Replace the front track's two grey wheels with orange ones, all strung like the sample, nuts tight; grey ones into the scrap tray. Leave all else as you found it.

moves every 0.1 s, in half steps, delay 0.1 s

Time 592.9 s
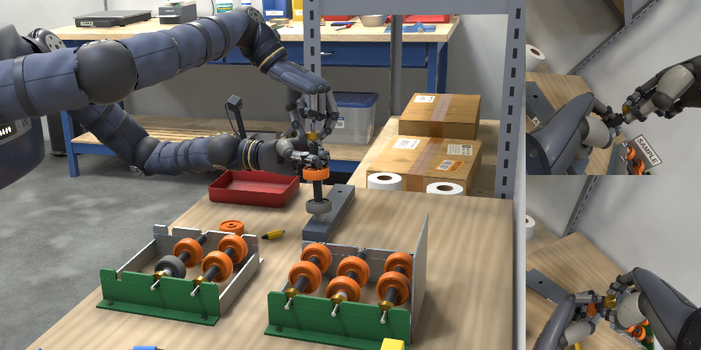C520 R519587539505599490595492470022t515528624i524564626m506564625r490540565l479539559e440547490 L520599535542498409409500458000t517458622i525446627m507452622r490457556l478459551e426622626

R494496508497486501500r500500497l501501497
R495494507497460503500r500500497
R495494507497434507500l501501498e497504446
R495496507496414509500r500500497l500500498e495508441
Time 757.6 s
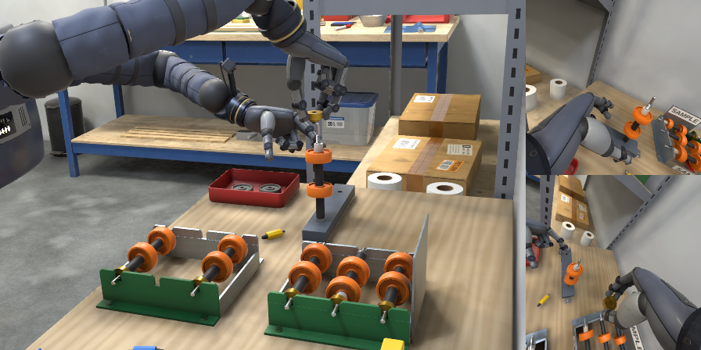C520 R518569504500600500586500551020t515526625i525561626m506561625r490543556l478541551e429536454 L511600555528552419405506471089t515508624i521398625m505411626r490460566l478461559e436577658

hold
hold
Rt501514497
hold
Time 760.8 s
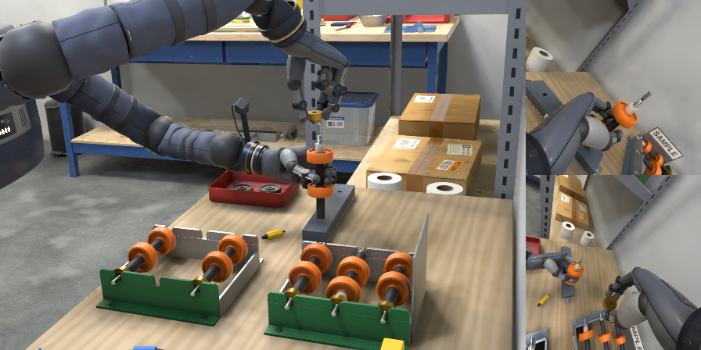C520 R518569504500600500586500551020t515526625i525561626m506561625r490543556l478541551e429536454 L522607534542514411410497457010t515466624i524442626m506442625r490460566l479461559e435612631

Lt500496500i500506500m500505500
Lt500496500i500505500m500505500
Lt500499500i500503499m500501500
Lt501483494i497509496m499506496r500500499l500500499
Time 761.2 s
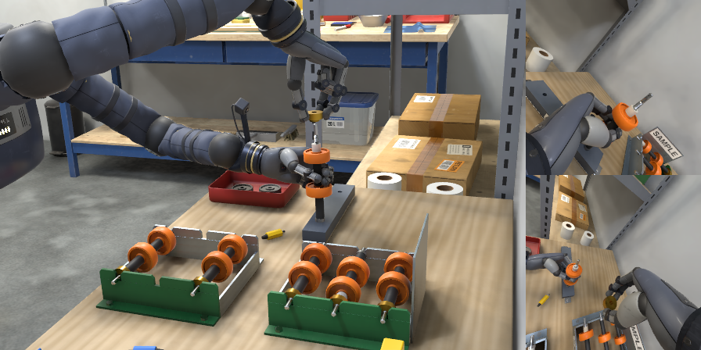C520 R518569504500600500586500551020t515526625i525561626m506561625r490543556l478541551e429536454 L522607534542514411410497457002t515464625i524447627m506448626r490460566l479461559e435612631

L497500503497500497500t504467484i495516492m499513491r500500497l501500497e486516496
L492502509489500491500t506459474i494520489m499518488e462542488
L488504517490498489500t506462476i497520489r500500497l501499497e453548488
L490504522t507464477i497522488m500515490r500500497e466530498
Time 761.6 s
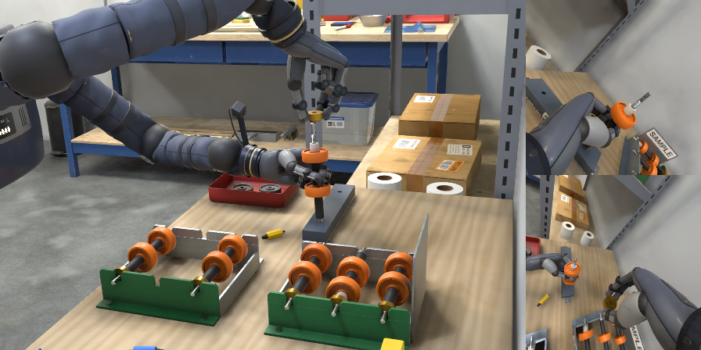C520 R518569504500600500586500551020t515526625i525561626m506561625r490543556l478541551e429536454 L521607534542508410410499457000t515457622i522449625m505451623r490460563l479461556e431616629

L489502526t505465478l500500498
L487500529t505464477i494521489m499516490r500500497l500500498
R496494509 L487500534i494521489l500500498
R495494511 L487500534r500499497l500499498
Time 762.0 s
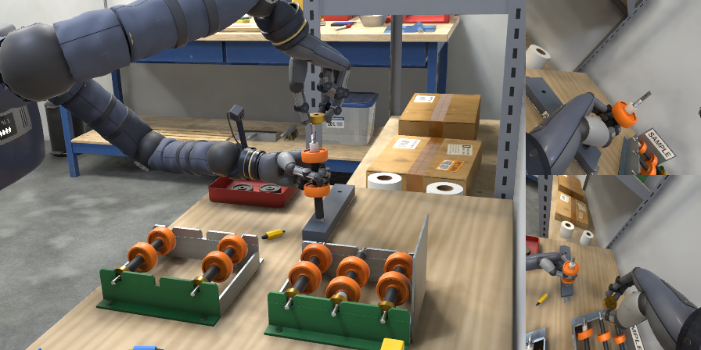C520 R519570503499600500586501550020t515526625i525561626m506561625r490543556l478541551e429536454 L521607534542507410409499458000t516457622i524448625m506451623r490460559l479460554e428620628

hold
Rt500513497m499496499
Lr499499499l500499499
hold
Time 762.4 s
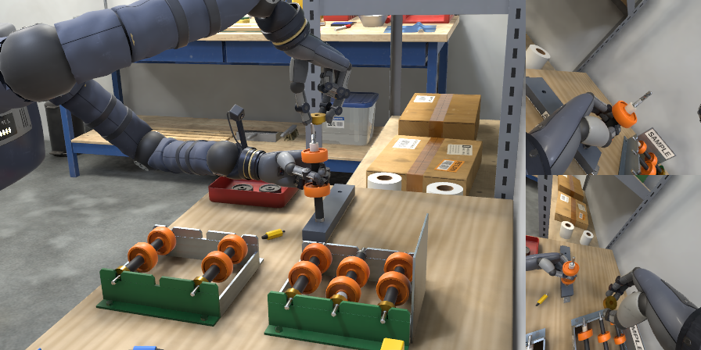C520 R519570503499600500586500550020t514526625i525561626m506562625r490543556l478541551e429536455 L521607534542507410409499458000t517457622i524448625m506451624r490459557l478459552e428620628

hold
R493492547496484498500 Lr500499499
R495494587493468497500t503513497 L487500534
R497494617490458498500e532500582 L488500532
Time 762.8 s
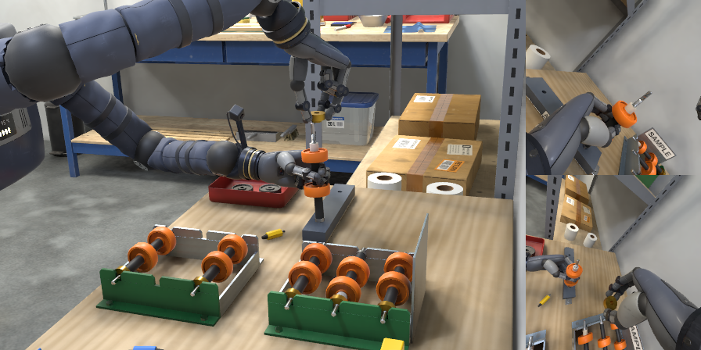C520 R519569508500600499582501558020t513526624i525561626m506562626r490543556l478541551e430537457 L521607534542507410409499458000t517457622i524448625m506450624r490458556l478459551e428620628

R495494631488452497500e534502602
R495496631488450497500e527506619
R497504617490456498500e521508627
R496514575493474497500
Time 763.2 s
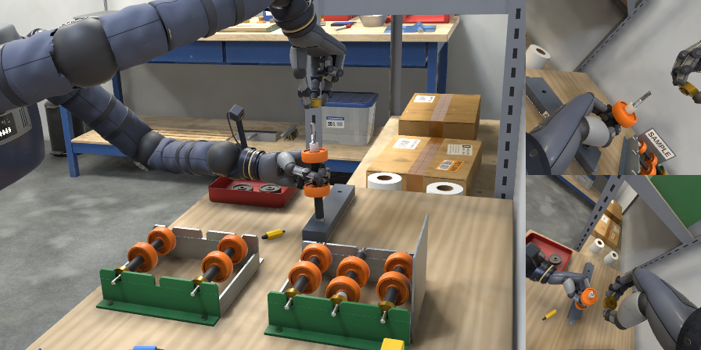C520 R519570534503600492556505583020t514526625i525561626m506561626r490543556l478541551e437538479 L521607534542507410409499458000t517457622i524448625m506451624r490458556l478459551e428620628

R493522530496490498500
R496512505
hold
hold
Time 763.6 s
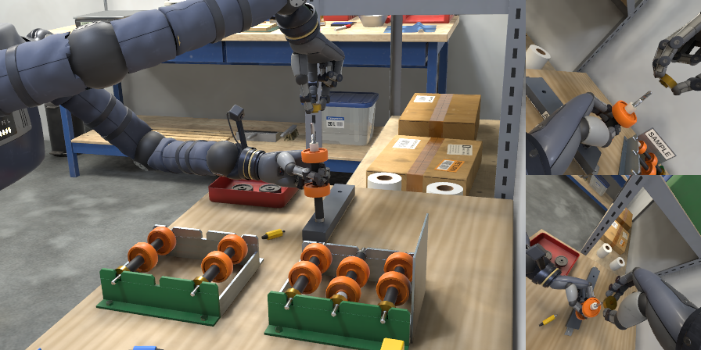C520 R520574539504599490549507587020t514526625i525561626m506561626r490543556l478541551e439540489 L521607534542507410409499457000t517457622i524448625m506451624r490458556l478459551e428620628

hold
hold
hold
hold
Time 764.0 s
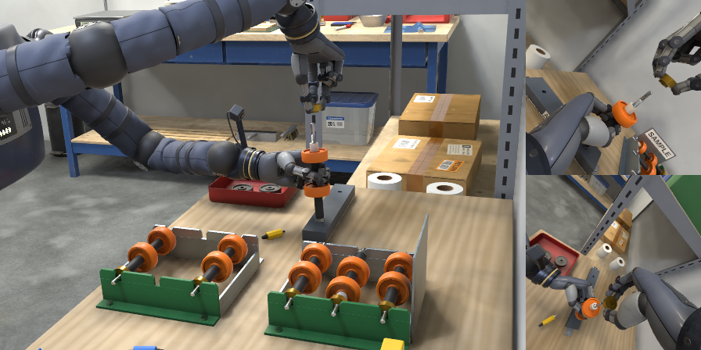C520 R520574539504599490549506587020t514526625i525561626m506561626r490543556l478541551e439540489 L521607534542507410409499458000t517457622i524448625m506451624r490458556l478459551e428620628

hold
R490494513
R489492515
R489492515
R491492516
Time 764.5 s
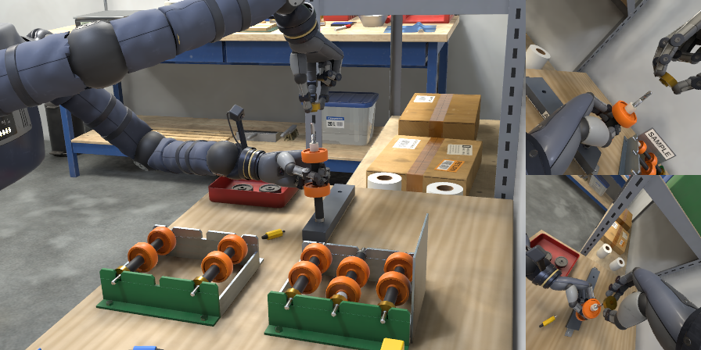C520 R519574540504599490549506587020t514526625i525561626m506561626r490543556l478541551e439540488 L521607534542507410409499458000t517457622i524448625m506451624r490458556l478459551e428620628

R493494512
hold
hold
R493508506500500500500
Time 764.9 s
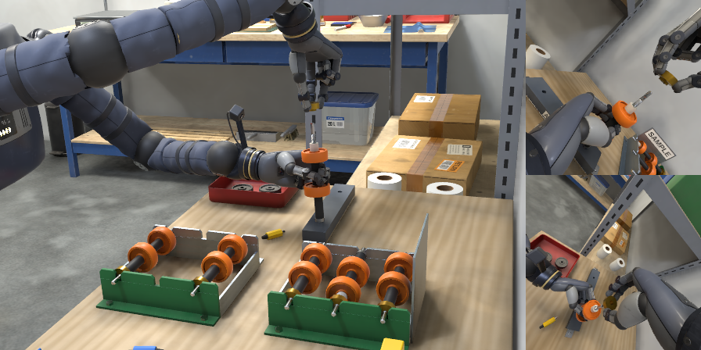C520 R519574541504599490549506587020t514526625i525561626m506561626r490543556l478541551e439540488 L521607534542507410409499458000t517457622i524448625m506451624r490458556l478459551e428620628

R494522504
R494522504501500498500
R493514506501500498500
R493510506
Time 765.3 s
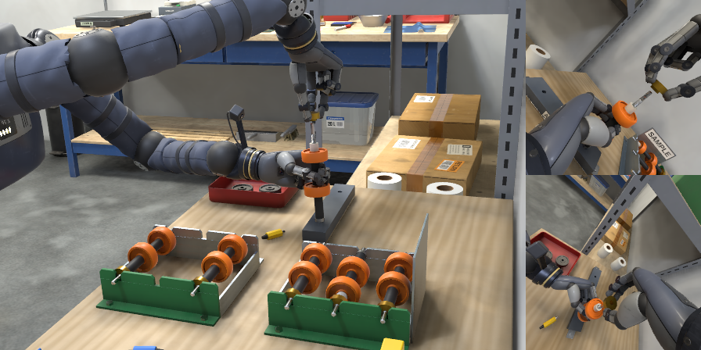C520 R519578540504600491549505587020t514526625i525561626m506561626r490543556l478541551e439542485 L521607534542507410409499458000t517457622i524448625m506451624r490458556l478459551e428620628

R494510508
hold
hold
R494494508
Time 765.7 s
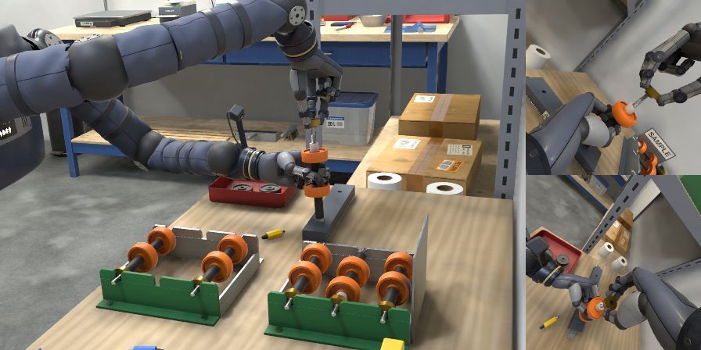C520 R519581540504600491549505587020t515526625i525561626m506561626r490543556l478541551e439544484 L521607534542507410409499458000t517457622i524448625m506451624r490458556l478459551e428620628

hold
hold
R494510508
R494524508
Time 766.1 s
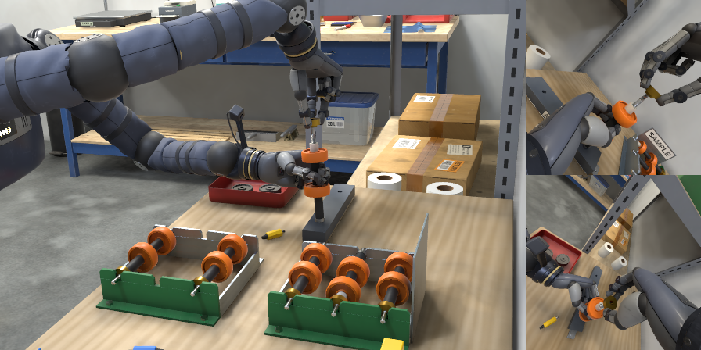C520 R519581540504600492549505587020t515526625i525561626m506561626r490543556l478541551e439544484 L521607534542507410409499458000t517457622i524448625m506451624r490458556l478459551e428620628

R495526507498500499500
R494518508498502499500
R494506508499516497500e496490483
R494498508500534496500e491480470
